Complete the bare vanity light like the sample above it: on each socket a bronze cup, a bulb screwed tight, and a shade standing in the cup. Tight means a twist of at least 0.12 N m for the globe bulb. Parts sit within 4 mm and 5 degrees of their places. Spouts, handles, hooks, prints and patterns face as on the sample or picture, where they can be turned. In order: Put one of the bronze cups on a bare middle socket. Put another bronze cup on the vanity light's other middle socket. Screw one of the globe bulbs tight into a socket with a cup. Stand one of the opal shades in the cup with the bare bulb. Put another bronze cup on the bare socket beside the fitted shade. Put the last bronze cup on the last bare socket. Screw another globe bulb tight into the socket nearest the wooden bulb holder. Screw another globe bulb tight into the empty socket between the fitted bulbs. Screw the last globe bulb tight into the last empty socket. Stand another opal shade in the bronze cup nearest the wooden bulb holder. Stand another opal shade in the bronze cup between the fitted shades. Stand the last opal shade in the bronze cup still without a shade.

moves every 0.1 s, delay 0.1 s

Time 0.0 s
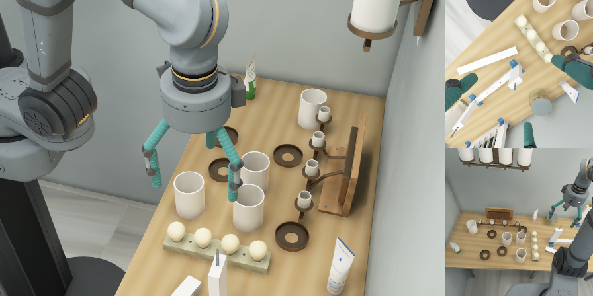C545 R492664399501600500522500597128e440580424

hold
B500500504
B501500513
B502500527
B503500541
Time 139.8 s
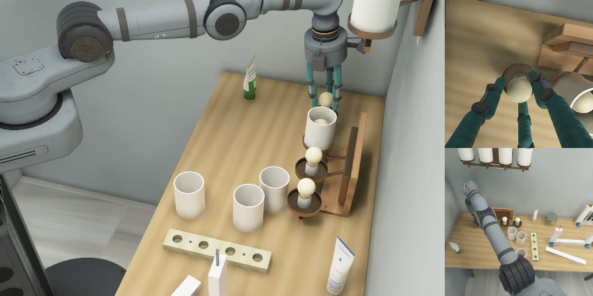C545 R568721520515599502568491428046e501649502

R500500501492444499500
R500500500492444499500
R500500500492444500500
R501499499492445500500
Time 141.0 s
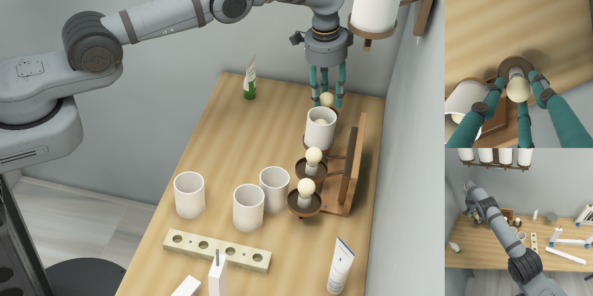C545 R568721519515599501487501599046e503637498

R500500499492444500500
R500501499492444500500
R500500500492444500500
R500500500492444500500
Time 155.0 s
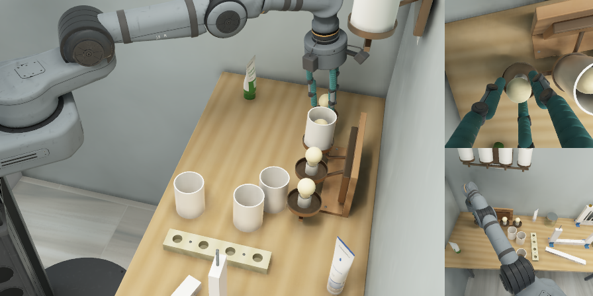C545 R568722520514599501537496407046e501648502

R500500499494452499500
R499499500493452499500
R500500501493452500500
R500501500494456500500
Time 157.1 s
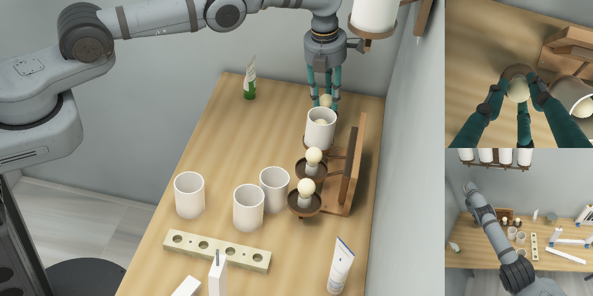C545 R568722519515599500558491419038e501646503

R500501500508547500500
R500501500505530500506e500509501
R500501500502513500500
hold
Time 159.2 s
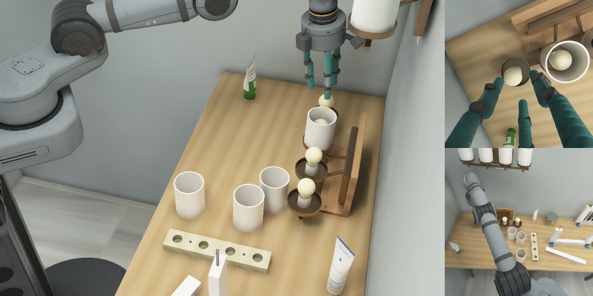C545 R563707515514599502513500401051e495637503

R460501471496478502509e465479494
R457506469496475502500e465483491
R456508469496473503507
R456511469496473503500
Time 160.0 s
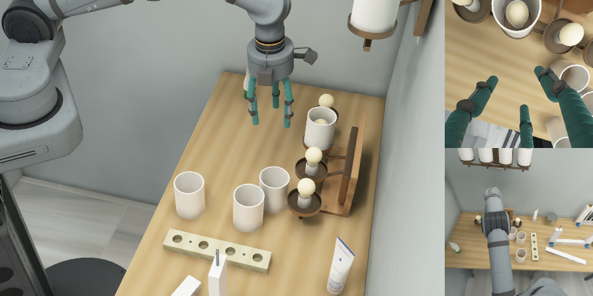C545 R529711490509600502575494435071e466621493

R458512470497471504507
R458512470498472504500e478495483
R457513470499473503506
R458512470499474502500
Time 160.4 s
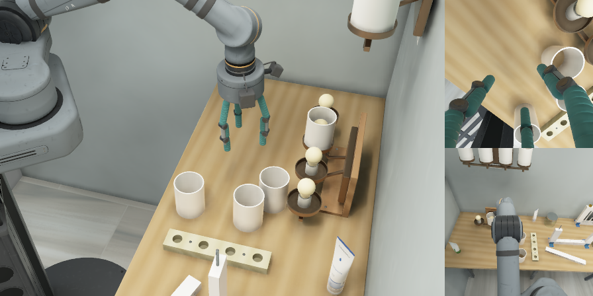C545 R511717477505600501596495472081e455617486

R458510470499475503500e485484483
R459509471499477503500e492482483
R461508472499479503500e494481484
R466506476499483502500e496485486
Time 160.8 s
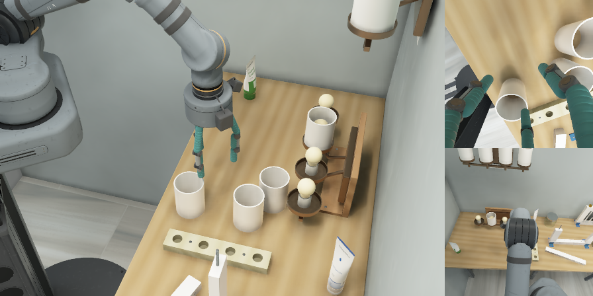C545 R493721464502600501600498509086e448611478

R475503483500489502500e498490489
R486501491500494502500e500495494
Re501497499
R499500500
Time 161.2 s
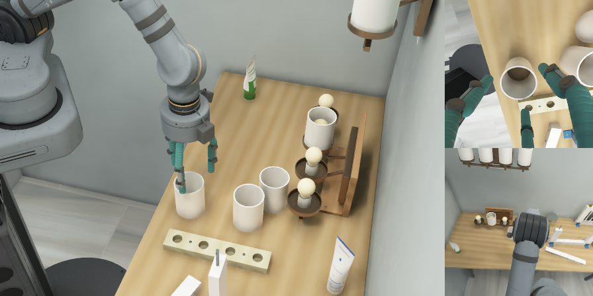C545 R482723456500600500596499527086e446606473

R500500500
hold
R500506499
R500514499e510505496
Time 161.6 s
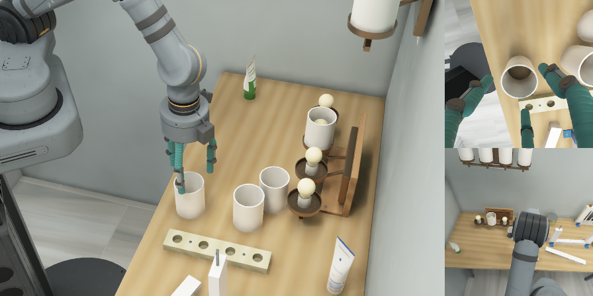C545 R482723456500600500596500527086e447606473

R500525499e518509493
R501534499e521515491
R500536500e518523491
R499533500500500499490
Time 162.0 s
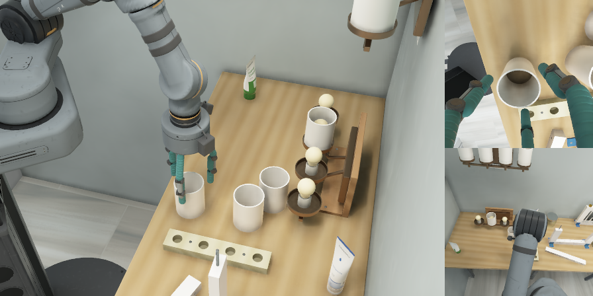C545 R482733455499600500596501527086e453610470

R499526500
R500518500
R501510500
hold
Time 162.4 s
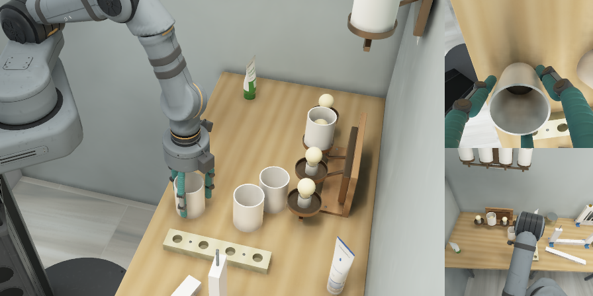C545 R482745455500600500596500527076e458619468

R500500500
R500500500500500500489
R500500500
hold
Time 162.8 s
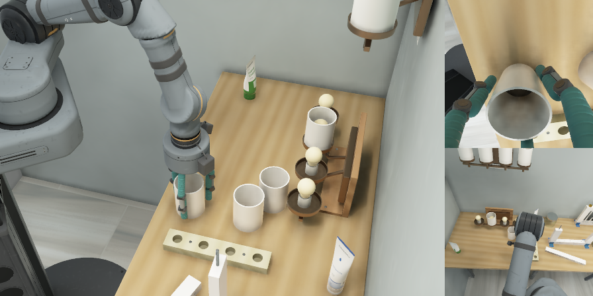C545 R482746455500600500596500527075e458620468

hold
hold
hold
hold
R500493500
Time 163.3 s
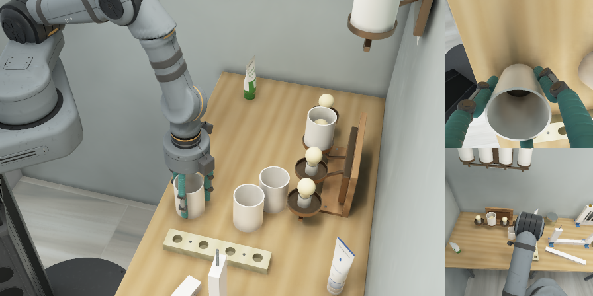C545 R482746455500600500596500527069e458620468

R500484500
R504471499500502500500
R508460499500505500500
R518457497500507500500
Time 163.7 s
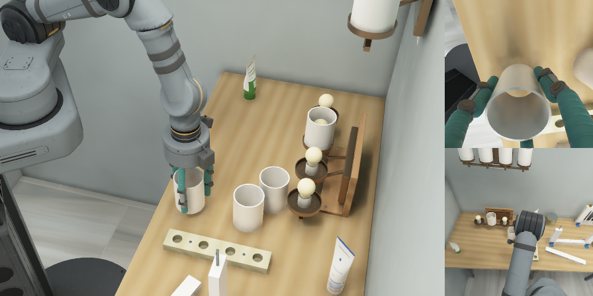C545 R483739455500600500597500526069e456614469

R528460495500509500500
R536465493500511500500
R541469492500513499500
R544473492500513499500
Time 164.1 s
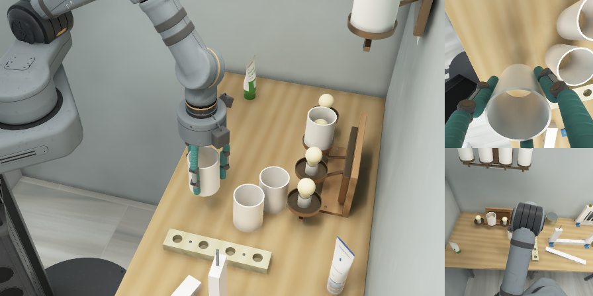C545 R493722453500600500599500513069e456606472

R546476492500513498500e521507498
R548480492500513498500
R549482492500513498500
R550486491500512498500
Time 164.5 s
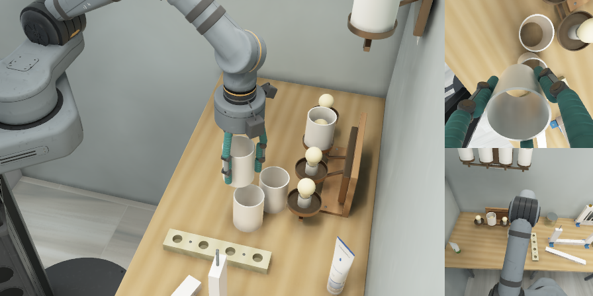C545 R513711450501600500600499493069e466608472

R550489491500512498500
R550493491500512498500
R548496492500510498500
R540501494500508498500
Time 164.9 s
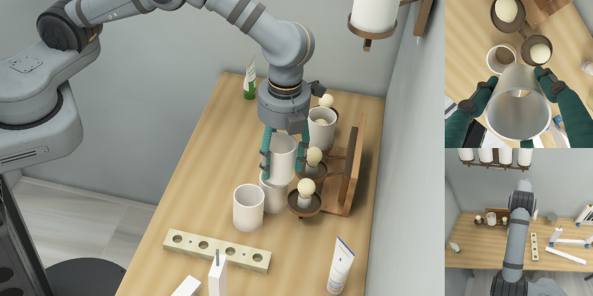C545 R534706447502600499597498475069e481613468

R529504495500505498500
R516503498
R505500499500501499500
R500499500
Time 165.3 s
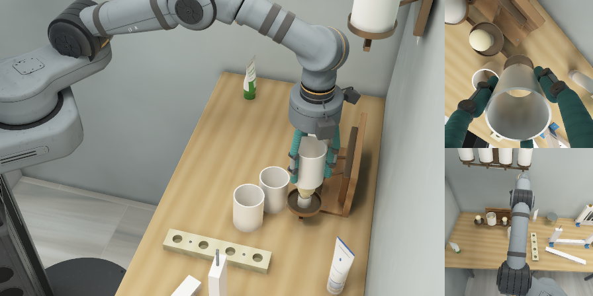C545 R547707445503600499594497467069e491620464

hold
hold
R500506500
R500514500
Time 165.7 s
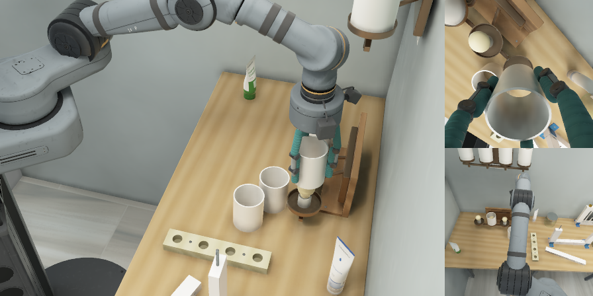C545 R547707445504600499594496467068e490620464

R500524500500500501500
R500531500500500502500
R501532500501499502500
R501526500
